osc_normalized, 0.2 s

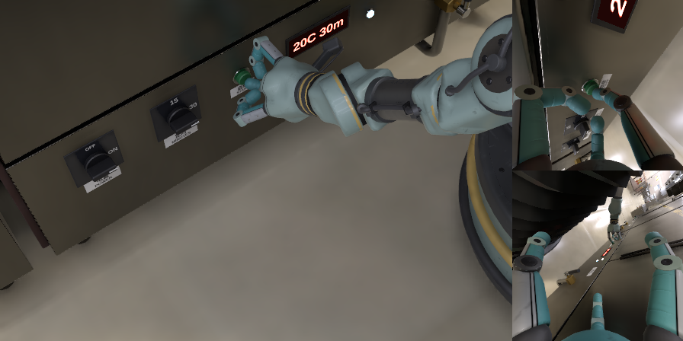R 338 -83 582, -20 89 -41, 84 37 39, 142, tips 0 -82 147, 71 41 147, -71 41 147. L 429 468 352, 83 12 -55, -31 -73 -62, 10, tips 0 -1 146, 16 -10 108, -16 -10 108. Camera -202 855 1195, 48 -29 -82, -57 -82 -5

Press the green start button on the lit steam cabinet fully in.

[-0.001, 0.002, 0.001, 0.000, 0.000, 0.000, -1.00, 0.000, 0.000, 0.000, 0.000, 0.000, 0.000, 0.000, 0.000, 0.000, 0.049, -0.007, 0.021, 0.000, 0.000, 0.000, 0.87, 0.000, 0.000, 0.000, 0.000, 0.000, 0.000, 0.000, 0.000, 0.000]
